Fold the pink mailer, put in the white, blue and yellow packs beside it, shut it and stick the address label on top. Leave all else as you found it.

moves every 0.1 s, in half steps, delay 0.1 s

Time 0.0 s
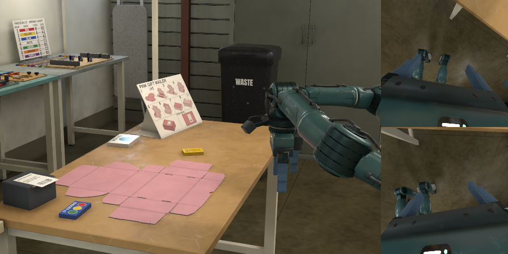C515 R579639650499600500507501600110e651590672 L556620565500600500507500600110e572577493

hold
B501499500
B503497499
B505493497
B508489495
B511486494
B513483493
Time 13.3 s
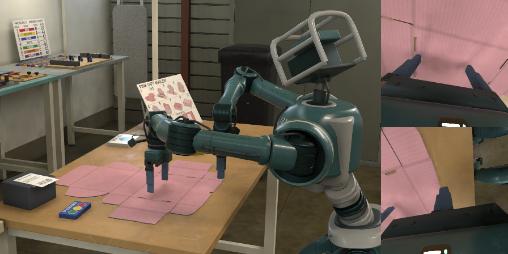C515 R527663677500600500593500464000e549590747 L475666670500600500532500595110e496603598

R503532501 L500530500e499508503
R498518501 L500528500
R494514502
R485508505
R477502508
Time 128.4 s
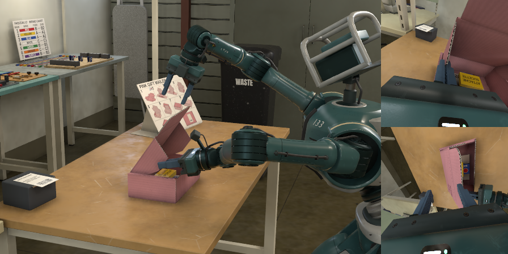C515 R485596685464593510589537473060e556574725 L477638652406523527527498596002e537599568

hold
hold
hold
R501526508500504500500
R503550514499506498500
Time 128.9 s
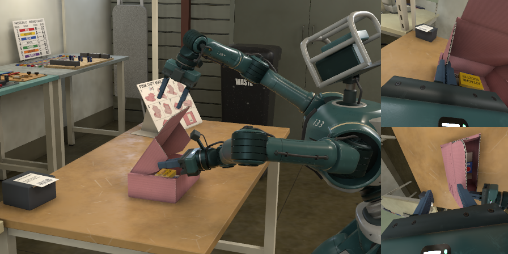C515 R484600685464592511588538473060e556575726 L477638652406523527527498596002e537599568

R513554508497504492500
R524544496496502489500
R525546492497500486500
R519552494497500484500
R517556494494500483500
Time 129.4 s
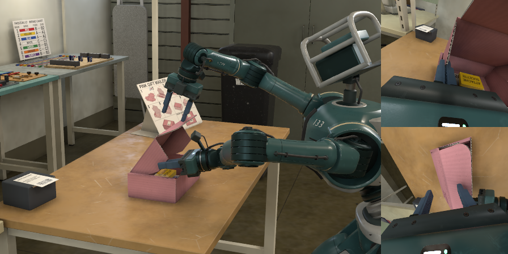C515 R488612685473596509591529470059e555580731 L477639652406521527527498596002e537599568

R517554494495498485495
R511552496497498486500
R503552497497500486500
R488550502496500489500
R479546507497500491495
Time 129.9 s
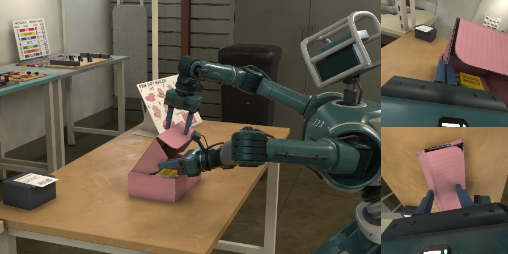C515 R489624684484599505594517469054e552587731 L477639652406522528528498596002e537599567

R481534506
R485534505
R491528503
hold
hold
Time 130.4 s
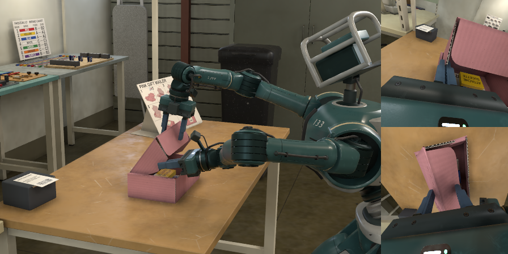C515 R486627685485599505594516469050e551589730 L477639651406522527527499596002e537599568

hold
L501498502499500498510
L501498504499500498518
hold
hold
hold
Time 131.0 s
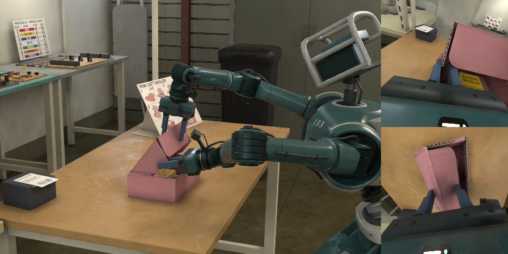C515 R487628685486599505594515469050e551589730 L477638652406522527527499596020e537599568

L506502498
L535494486
R498510501 L559484469500500500505e517486469
R504516499 L542480442e531484443
R509526497500500500504 L507484420500500500507e545490421
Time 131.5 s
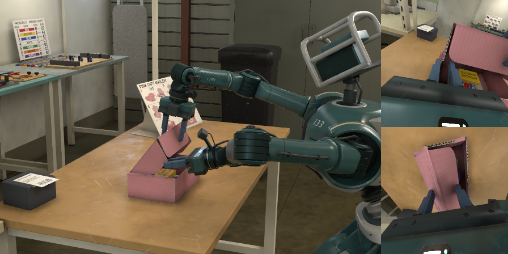C515 R487628685486599505594515469050e551589730 L485636648406522527527499596025e541596561

R513538496502500506500 L487490424
R516544497504500511504 L486494446
R518546496506500519500 L491496473
R516546497508500525500 L495500491
R511546496509500527500
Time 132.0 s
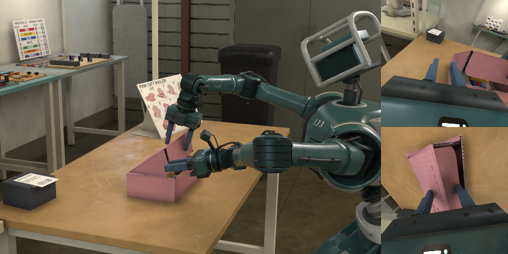C515 R491637684473596509591528470056e553592738 L484633633406522527527499596029e548597549

R511544496508500525500e508500518
R513530496503498508503e503502509
R515512495496498487509e498506501 L500500500
R517502494490500472500
R519498494488500464506
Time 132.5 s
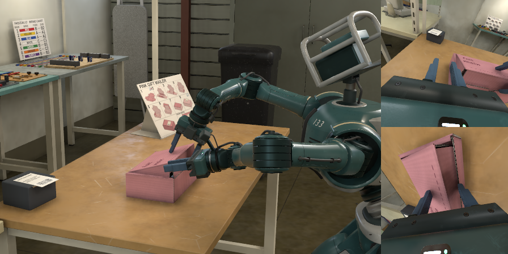C515 R494643683466593511589535471065e553593740 L483633633406523527527499596029e548597549

R517498494487500460500
R515502495487500462507
R513512496490500470500
R511524496493500479500
R509534497497498486500
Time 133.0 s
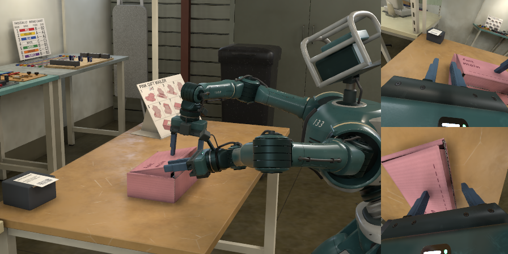C515 R498644682496600501595504468079e551596736 L483633633406523527527499596029e548597549

R508538497
R503534497499500498500
R503526497
R502522499
R502524499
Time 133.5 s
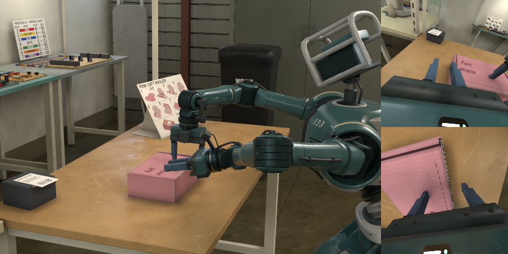C515 R499650681498600501595502469079e551599737 L484633633406522527527499596029e548596549

hold
hold
hold
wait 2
L496502499
L494502500
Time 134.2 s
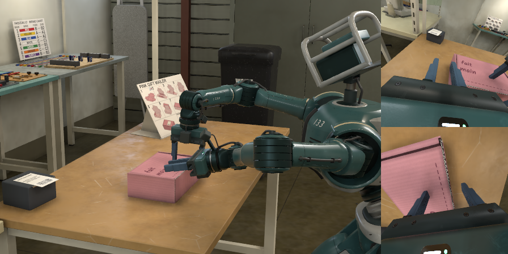C515 R499650681497600501595504469079e551599737 L484633633406522527527499596029e548597549

hold
hold
hold
R504476499 L476502491477504506500
R504434499 L455504479456508513507e504476505
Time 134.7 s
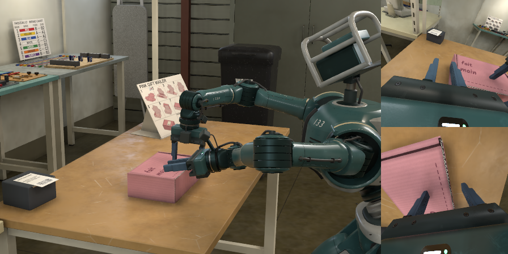C515 R500648681498600501595502469079e551598736 L481634632406523526528506596029e548596549

R501426497 L452500476451510517500e505476503
R502454499 L459498478456510515500e503496497
R500482500 L473500488473506507500e501506496
L490500495
R500500500 L500500500498500501500
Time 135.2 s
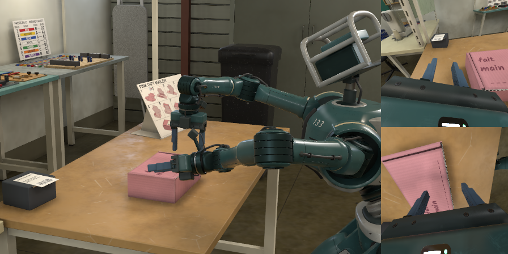C515 R500637681500600500595500469079e551593735 L472634628406522525532537587036e549594549

hold
hold
B505504496
B512511488
B521518479
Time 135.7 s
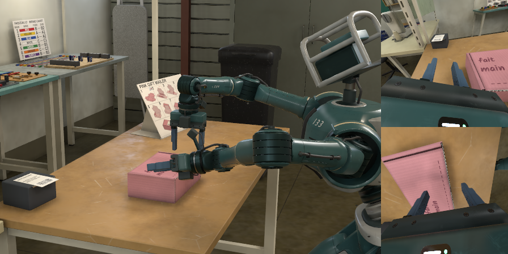C515 R498637681500600500595500468079e550593734 L470633629406522527533537587036e545594548

B529524473
B535528468
B538531464
B538531464
L500500500 B535530466
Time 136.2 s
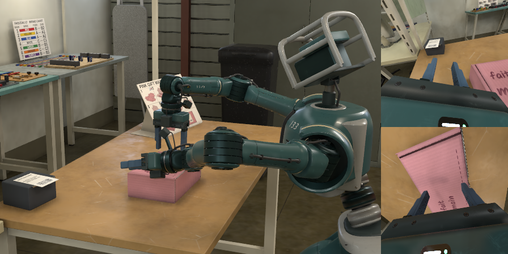C515 R482637685500600500590500456079e540593731 L448634636410522538543537582036e513594547

B531526470
B525521476
B517515484
B508507492
hold
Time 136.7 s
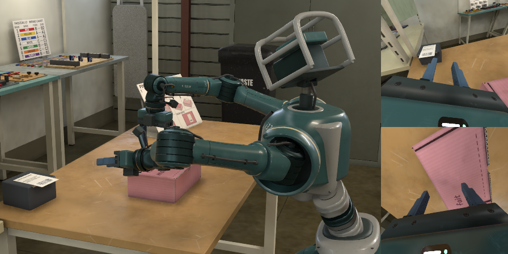C515 R472638687500600500586500449079e534593729 L434634641413522545550537578036e492594548

hold
hold
hold
hold
L477500495480504511500
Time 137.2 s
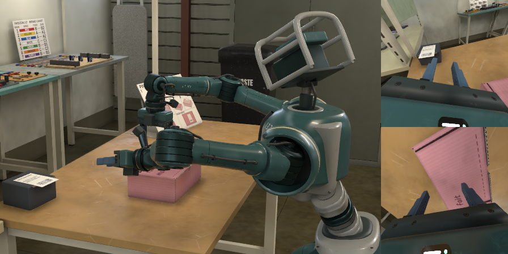C515 R472637688500600500586500450079e534593729 L435634641413522545550537578036e492594548

L453498491461510522500e500500500
L443498487452512527500e499506498
L444500485453510529500e498506501
L445500487453510529500e496510501
L446498489452512527500e497508503
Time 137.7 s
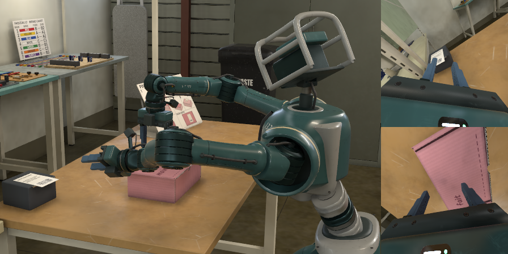C515 R472637687500600500586500450079e534593729 L420633638412520544542575550036e492595548

L445498487452512527500e497508503
L446498489452510527500e495502510
L450498489454510526500e493506511
L454500490454510526500e495504510
L458506489461510522500e493508511
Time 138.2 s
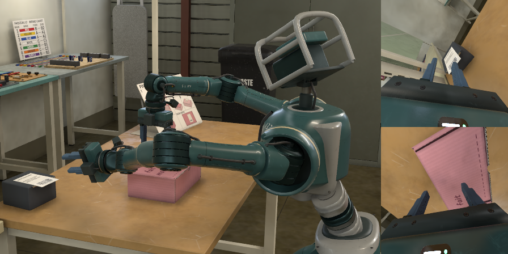C515 R472637687500600500586500449079e534593729 L406633635412518544524597508036e490596551

L461508492468508519500e492516509
L477506495482504510500
L493504498
hold
hold
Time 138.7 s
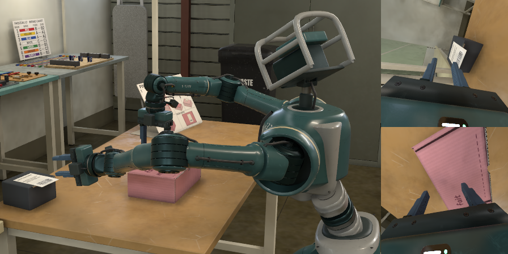C515 R472637687500600500586500450079e534593729 L401634634412518545516598492036e490598552

hold
hold
L502500499
L504500499
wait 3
L501532497
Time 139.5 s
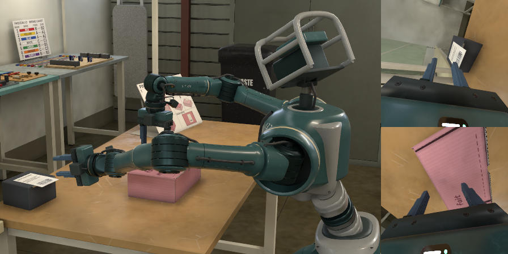C515 R472637687500600500586500449079e534593729 L402634634412518545516598492036e490598551

L501564496501498502500
L493570498
L480554504
L469530515
L461512522e486508541
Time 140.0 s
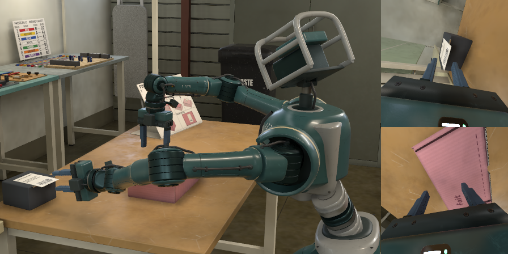C515 R472637687500600500586500449079e534593729 L399648634412517544515599493036e487609555

L466502518
L479498511499500498497
L489498504
L496496501500500500490
L500498500
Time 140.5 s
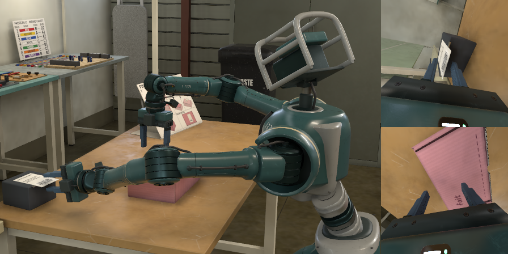C515 R472637687500600500586500449079e534593729 L392648637412518544516598492029e485609561

L500498500
L500498500500500500477
L500498500
hold
hold
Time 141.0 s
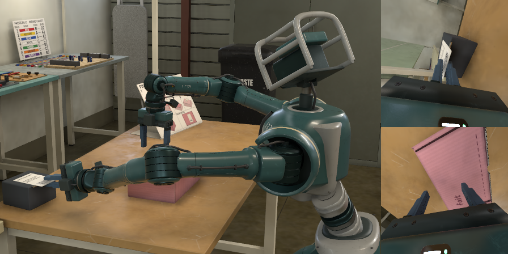C515 R472637687500600500586500449079e534593729 L392647638412517544516598492001e485609560

hold
hold
L498488501
L496474501
L489460504
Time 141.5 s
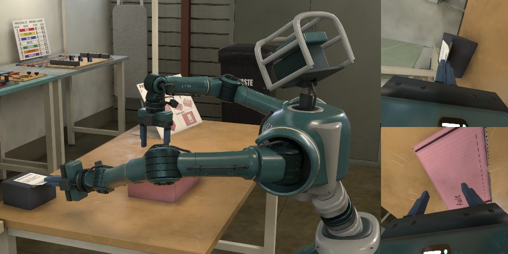C515 R472637687500600500586500450079e534593729 L392646638412517544516598493000e485607560

L484454508
L480446511
L479440511
L482434508
L489434506
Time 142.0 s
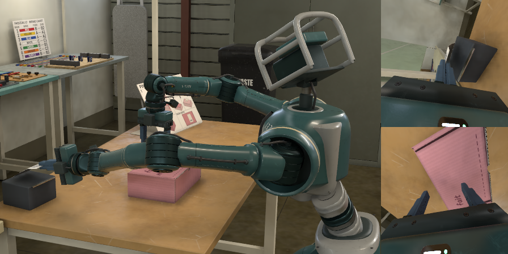C515 R472637688500600500586500449079e534593729 L387632640412517544516598493000e486598565

L496444501
L501458497
L504478499
L503492501
hold
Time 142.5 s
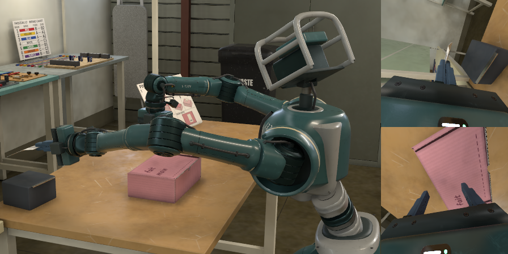C515 R472637687500600500586500449079e534593729 L387621640412518544516598492000e487591565

hold
R493492504500490500496 L546500497497496497500e510486473
R484484510500480500481 L591500495496494493500e520478447
R482478510501476502500 L614498493497492491500e524484439
R482478510501476502478 L612500494496492489500e523484450
